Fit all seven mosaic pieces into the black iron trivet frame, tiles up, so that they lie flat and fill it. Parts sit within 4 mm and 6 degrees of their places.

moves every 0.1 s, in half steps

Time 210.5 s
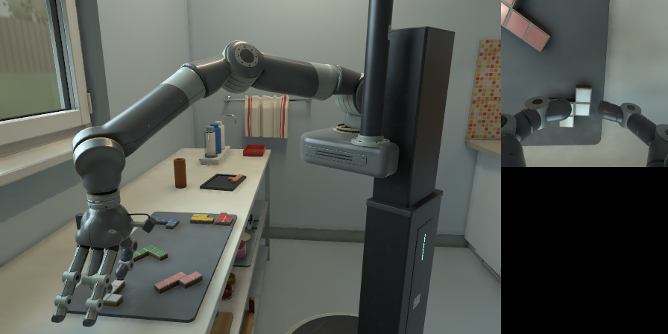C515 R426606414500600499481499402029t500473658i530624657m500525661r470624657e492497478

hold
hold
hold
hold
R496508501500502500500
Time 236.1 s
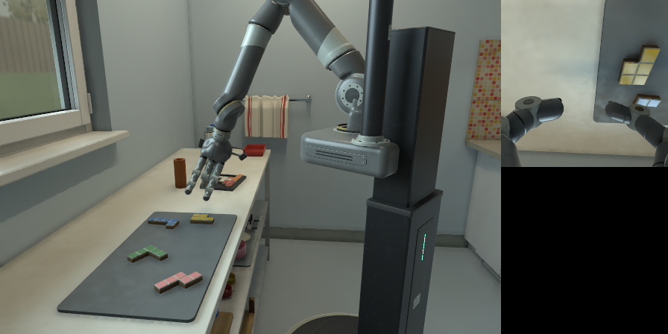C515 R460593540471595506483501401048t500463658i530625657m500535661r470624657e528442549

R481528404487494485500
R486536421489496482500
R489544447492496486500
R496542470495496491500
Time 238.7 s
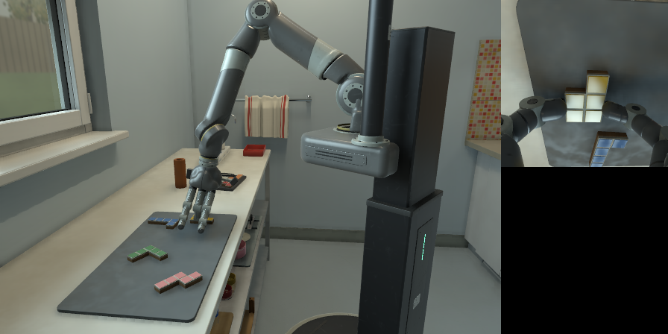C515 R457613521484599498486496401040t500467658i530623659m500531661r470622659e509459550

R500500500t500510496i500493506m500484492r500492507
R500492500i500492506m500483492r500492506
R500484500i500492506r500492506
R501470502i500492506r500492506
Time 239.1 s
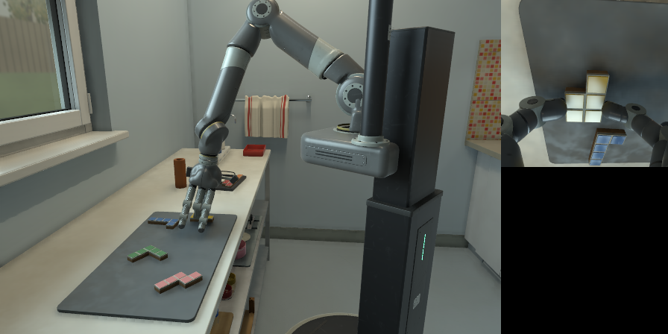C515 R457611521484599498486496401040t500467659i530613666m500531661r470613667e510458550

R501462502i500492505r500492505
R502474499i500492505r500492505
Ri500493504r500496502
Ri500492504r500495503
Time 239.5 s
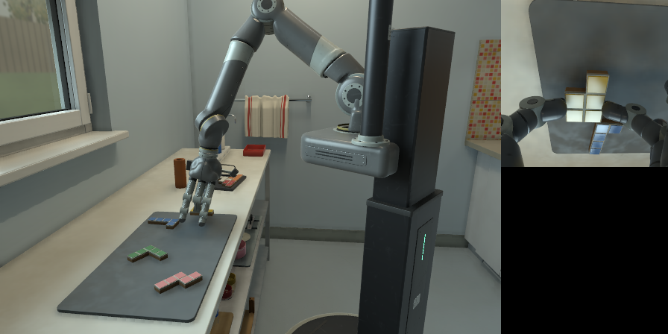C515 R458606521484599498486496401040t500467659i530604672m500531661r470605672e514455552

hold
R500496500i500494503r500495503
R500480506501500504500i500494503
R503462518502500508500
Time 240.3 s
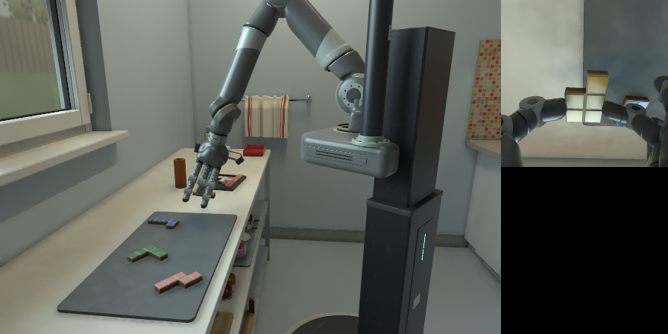C515 R459595540471595505483500401040t500467659i530595676m500531661r470600674e524443548

R508488602510506506500
R506492600509504502500
R506496600506506500500
R506498602506506500500
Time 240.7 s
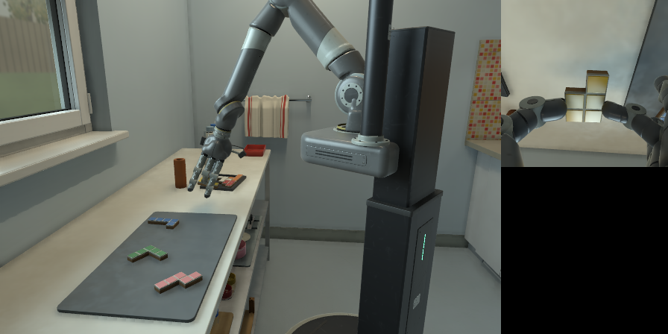C515 R460594562469594512479505402040t500467659i530595676m500531661r470600674e529442553

R506500600506506500500
R506500600506506500500
R506502600506506498500
R506506600505504496500
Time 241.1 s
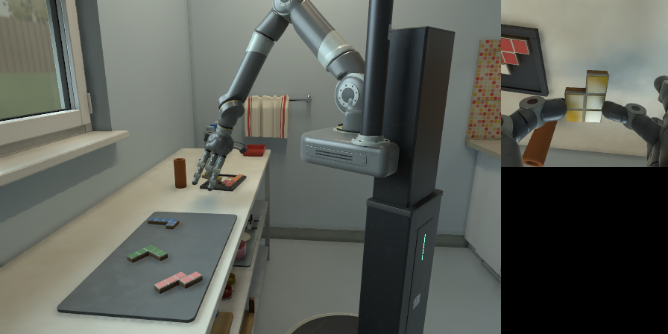C515 R461594585471594517475510404040t500467659i530595676m500531661r470600674e534446564

R506512602501504496500
R506516600496506493500
R504522595489504491500
R503528584484502488500
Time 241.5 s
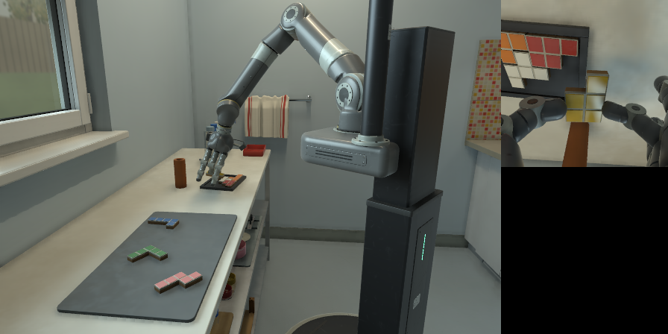C515 R462599607478597512473506404040t500467659i530595676m500531661r470600675e542457582

R502534566482502488500
R500540544483500490500
R500536523488500493500
R500528508
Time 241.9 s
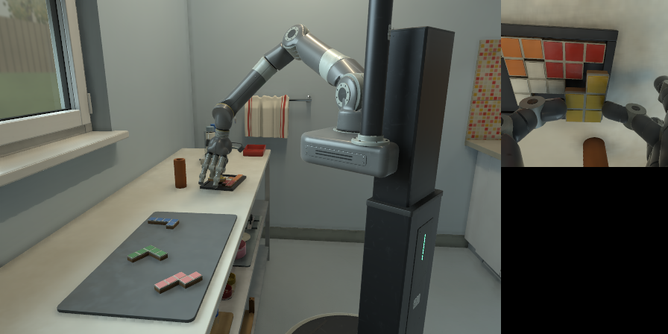C515 R462607615485599501472497404040t500467659i530595676m500531661r470600675e545473594

R500516500
hold
hold
R500504500
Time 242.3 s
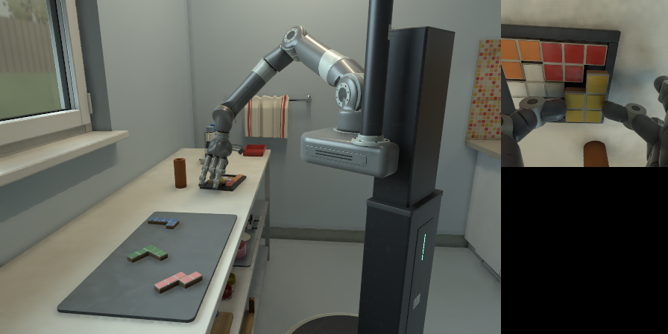C515 R462609615485599502472497404040t500467659i530595676m500531661r470600675e544474595

R500506500
R500510500
R502510499
R504508501
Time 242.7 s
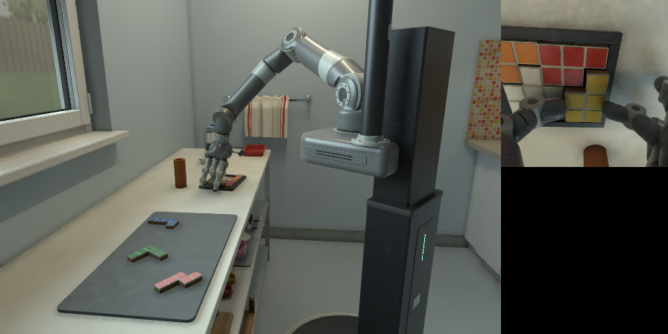C515 R462611615485599502472497404040t500467659i530595676m500531661r470600675e543476595

R505506503
R505508503
R502510501
R499506498
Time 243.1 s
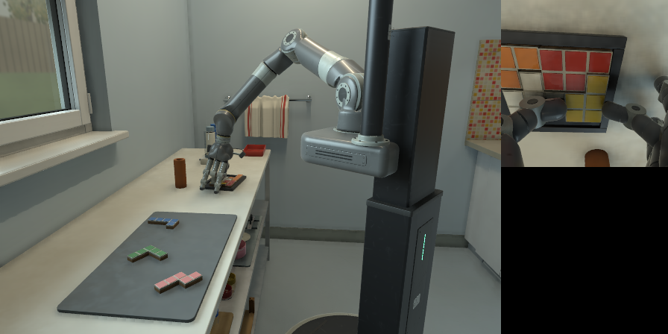C515 R463613615485599502472497404040t500467659i530595676m500531661r470600675e543477596

R499502496
R499500496
hold
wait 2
Rt500505498m500492497
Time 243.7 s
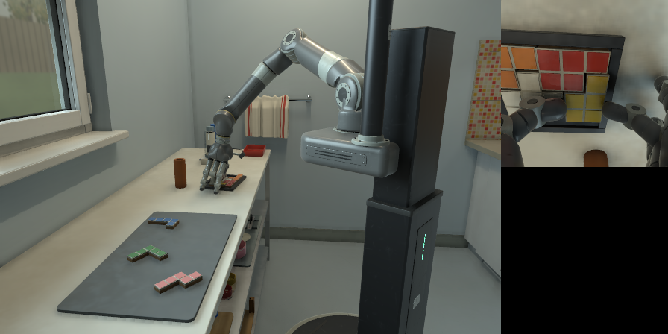C515 R463613615485599502472498404040t500467659i530595676m500531661r470600675e543477595

Rt500500499m500499500
Rt500498500m500502500
Rt500497500m500503500
Rt500496500m500504500
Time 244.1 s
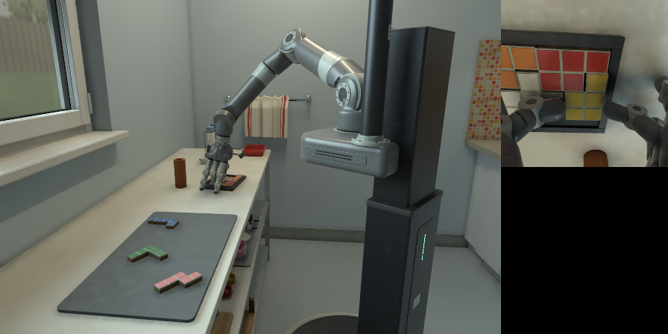C515 R463613615485599502472497404043t500466658i530595676m500532661r470600675e543477595

Rt500497500i500512494m500502500r500510494
hold
hold
Ri500504497
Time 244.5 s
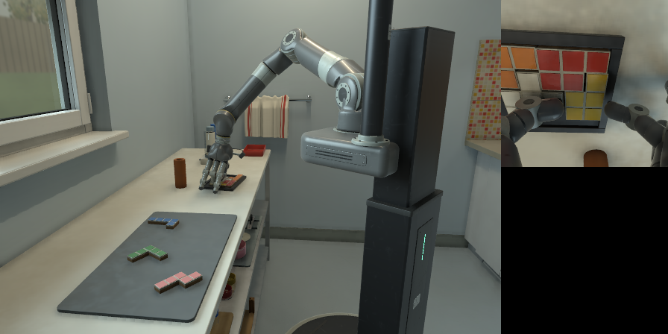C515 R463613615485599502472497404047t500464658i530606671m500534661r470609669e543477595

hold
hold
R501478496502500501500t500507500i500518487m500493499r500515488
R501456487503504503500t500501500m500499499r500514489
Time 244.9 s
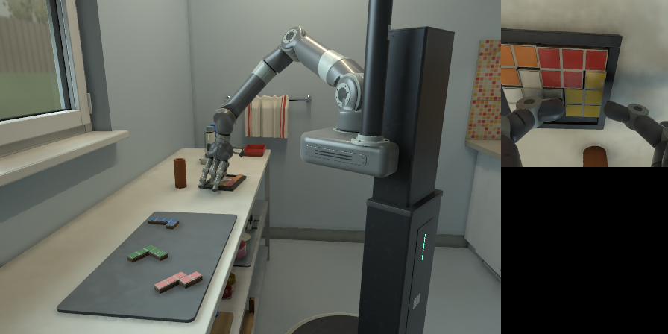C515 R463610614484599503472498404042t500466658i530615665m500531661r470616664e543475595

R501444460506514507500t500504498i500510493m500494497r500508494e504434463
R500446435511524509500t500504500i500505495m500496500r500505495e489414439
R500456419509528510500t500506500e474414422
R502468412503530512500m500497501r500503497
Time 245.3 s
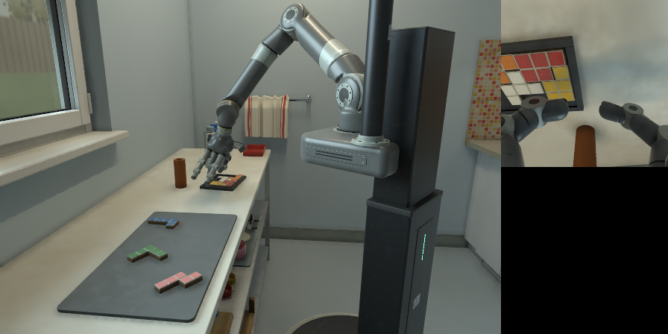C515 R463599599478597512455501411034t500470658i530623658m500527660r470623658e541458582

R502478412499530513500t500501499i500501499m500497499r500501499
R502482410497530511500t500504498i500497503m500492497r500496503
R502486410494528510500t500499499i500501500m500498499r500500501
R500490413492526509500t500503499i500497503m500494498r500497503
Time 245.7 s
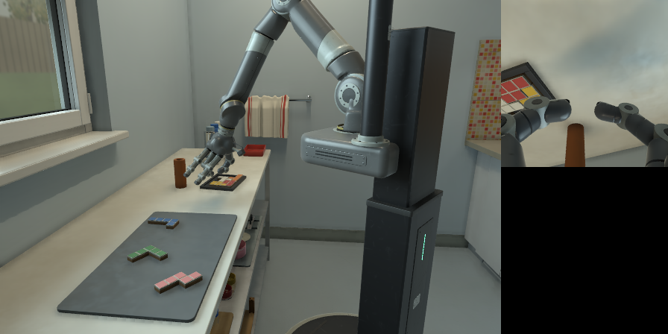C515 R463595579472595515436493423026t500472657i530624658m500522658r470623658e532445561

R501490416490526507500t500500501i500502499m500503502r500503498
R501492415488526508500
R500494413487526506500r500502498
R500494404485528504500
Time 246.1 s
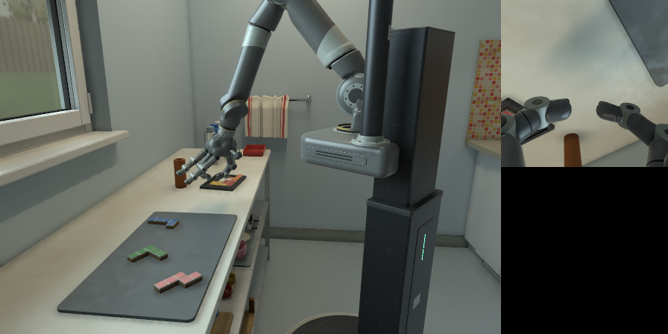C515 R463593560470595512423483439028t500473658i530624657m500524660r470624657e527439542

R501494400483528505500
R502496398483528505500
R502496398484528502500
R502498398482528501500
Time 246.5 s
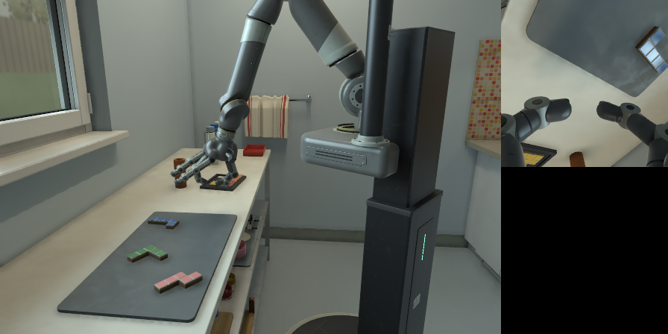C515 R464592537469595506412474461029t500473658i530624657m500524660r470625657e525436526

R500500398482530501500
R500500398482528501500
R502500396482528501500
R500500398482528501500
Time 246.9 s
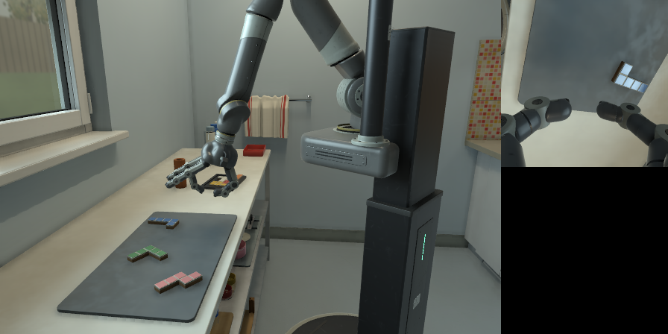C515 R464592513469595500406469487029t500473658i530624657m500524660r470625657e525435514

R500500398482528501500
R500502396481528499500
R500502396480528497500
R500504398482528497500
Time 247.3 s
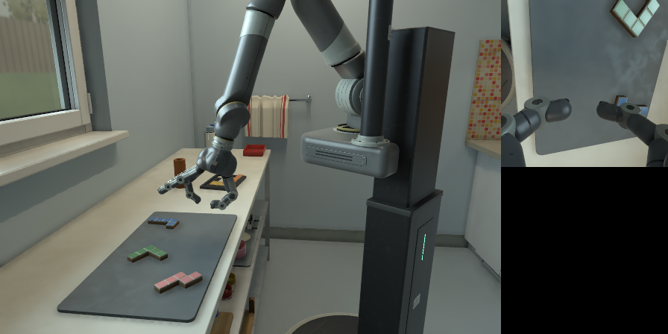C515 R464592490469595494405470513029t500473658i530624657m500524660r470625657e525436504

R500504398484528494500
R500504396483530492500
R500508398485530492500
R501508400488528489500e489518460
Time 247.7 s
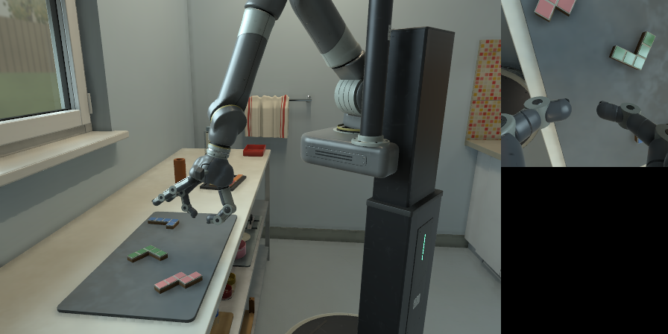C515 R465594467474596490410479538029t500473658i530624657m500525660r470625657e525439493

R499510401492530486500e485522463
R497512407495530483500e483528455
R500514411499528482500e483532449
R500518419503526480500e480538445
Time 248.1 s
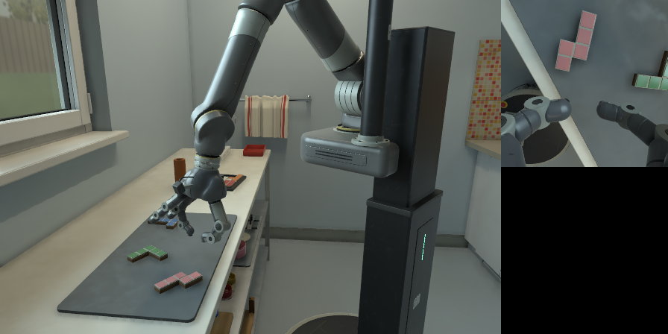C515 R465597446485599493419492558029t500473658i530624657m500525660r470625657e521445483

R498522428507526479500e478548444
R496528443509520481500
R497532461508512485500
R498530480506508490500
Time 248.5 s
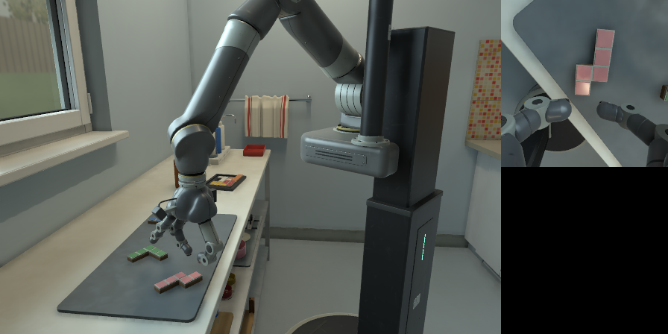C515 R465603435498600501428498569029t500473658i530624657m500525660r470625657e516456472

R500524494
R500514500
hold
hold
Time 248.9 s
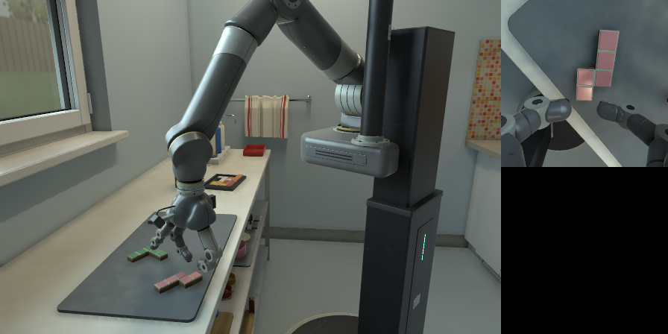C515 R465606435499600501428498570029t500473658i530624657m500525660r470625657e515459470

R498514501
R496528499500502500500
R496532501
R498526501
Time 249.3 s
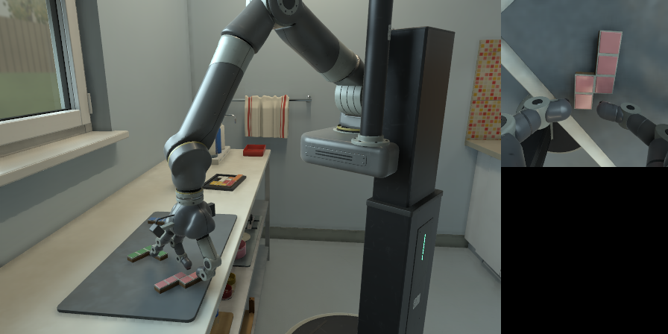C515 R464612435499600502429498570029t500473658i530624657m500525660r470625657e513462468

R500516500
R500508500
R500504500
hold
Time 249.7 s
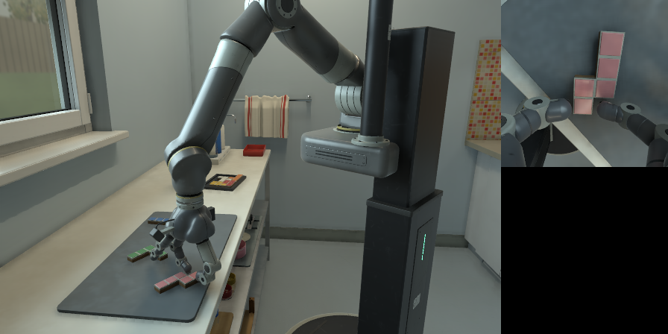C515 R464614435499600502429498570029t500473658i530624657m500525660r470625657e512464468

hold
Rt500505500m500496500
Rt500506500m500495500
Rm500495500
Rt500504500m500495500
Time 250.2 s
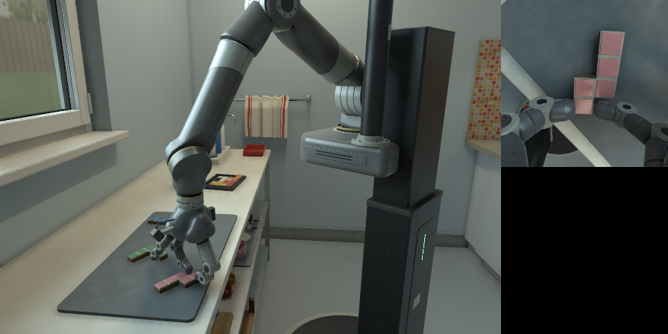C515 R464613435499600501429498570019t500478658i530624657m500520660r470625657e512464468

Rm500495500
Rt500503500m500495500
Rt500500499m500497499
Rt500503497i500496503m500492495r500495504
Rt500506495i500493506m500487492r500493506
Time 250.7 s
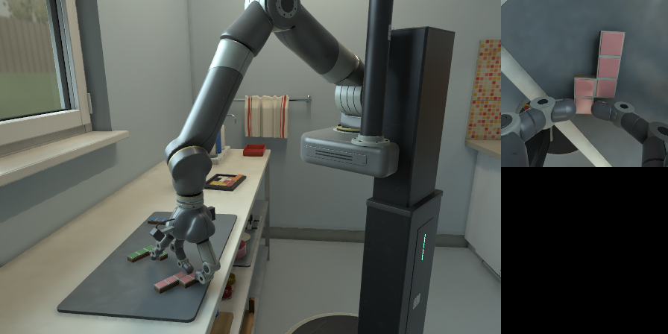C515 R464613435499600501429498570016t500478658i530624658m500518661r470624657e512464468

Rt500508495i500493506m500486492r500493506
R500498500t500510495i500492506m500485492r500492506
R500490500i500492506r500492506
R500482500i500492506r500492506
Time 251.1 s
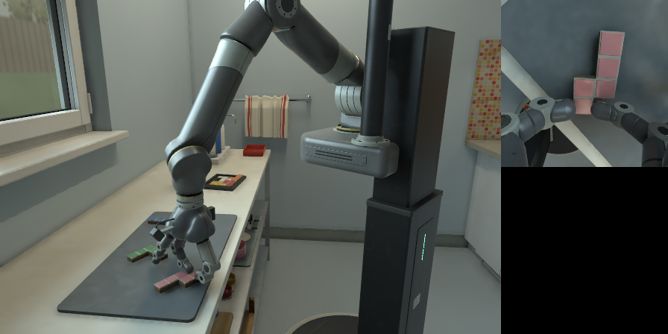C515 R464613435499600501429498570016t500478658i530614665m500517660r470614665e512464468

R502470501i500492505r500492505
R502462501i500492505r500492505
R500474500i500493504r500492505
R500492500500500500500i500492504r500492505
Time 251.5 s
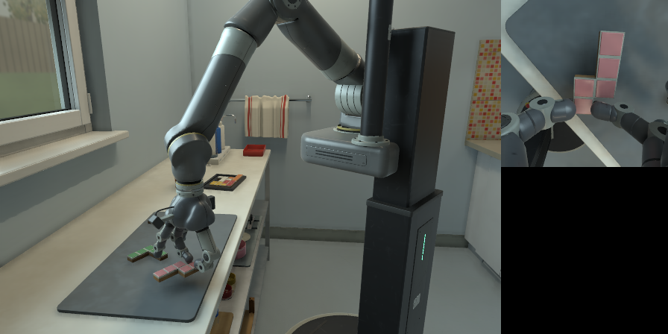C515 R464606435499600501429498570016t500478658i530605671m500517660r470605671e514459470

Rr500492504
Ri500494503r500495502
R503496503i500494503r500497501
R510484512497500505500r500497501
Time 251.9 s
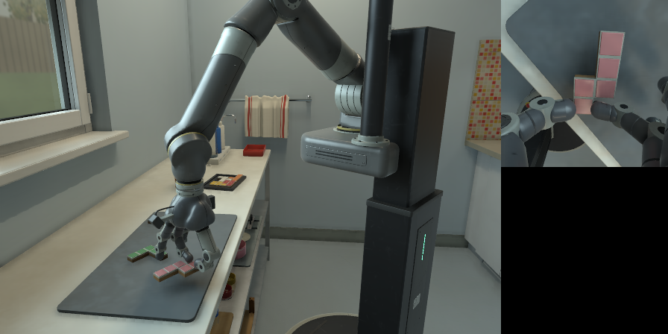C515 R464606435499600501429498570016t500478658i530598675m500517660r470597675e515459470

R520472526493498510500
R539470551490496515500
R556474573488494518500
R561482582490494517500
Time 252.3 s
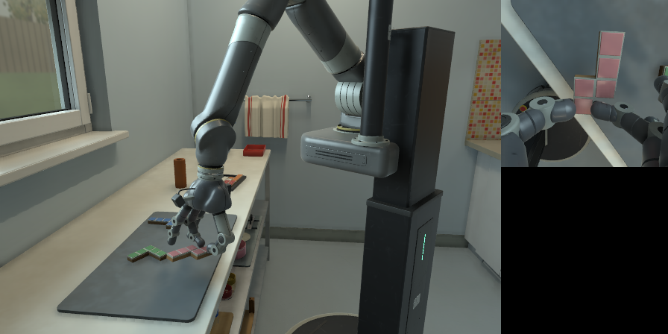C515 R472600446488599494427495568016t500478658i530595676m500517660r470595676e522447478

R556486586492494515500
R530490589496492514500
R499490592500492515500
R479492593504492513500
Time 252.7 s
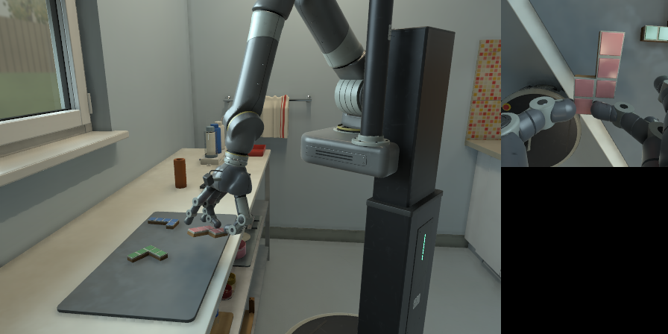C515 R478597465476597489424489564016t500478658i530595676m500517660r470595676e527439489

R467494595505494511500
R465496597507494509500
R472496599510494506500
R478496600511496503500
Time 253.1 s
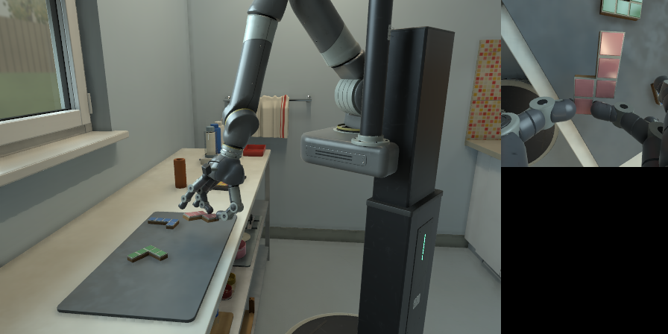C515 R471596487470595492422481559016t500478658i530595676m500517660r470595676e524438499

R483496601511498503500
R488498603511498501500
R494498602511496501500
R498498602511496501500
